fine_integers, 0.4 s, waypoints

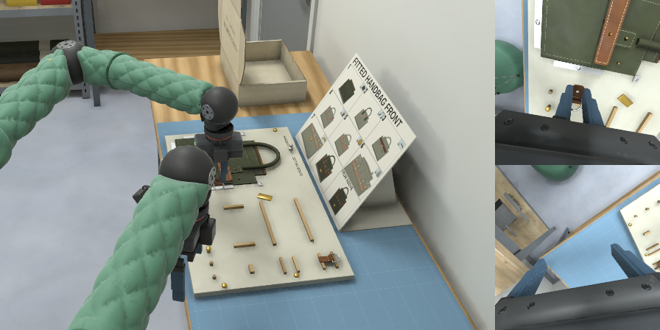R 637 75 248, 0 0 -100, 0 100 0, 110. L 581 577 73, 0 0 -100, 94 35 0, 17. Base. Camera 865 -775 1101, -13 80 -58, 98 18 4
63726,7460,24751,-8,-31393,31,11000,58108,57740,7289,-17919,-25795,29,1672,0,0,0

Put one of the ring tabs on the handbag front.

63725,7437,24753,-8,-31391,49,11000,59643,60517,7181,-10187,-29609,0,21,-2,2,0
